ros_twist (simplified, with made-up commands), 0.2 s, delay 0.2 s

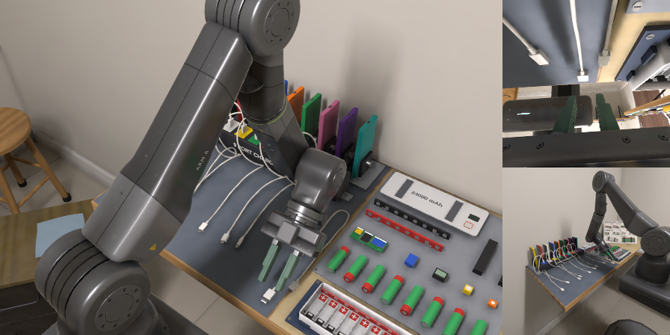R 332 -114 49, -76 -3 -64, 4 -100 0, 27. Base. Camera -119 -424 836, 58 46 -67, 60 -80 -2

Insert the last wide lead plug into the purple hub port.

twist: {linear: {x: 0.001, y: 0.005, z: -0.059}, angular: {x: 0.00, y: 0.00, z: 0.00}}
gripper: {position: 0.027}
cmd_vel: {linear: {x: 0.000, y: 0.000}, angular: {z: 0.00}}
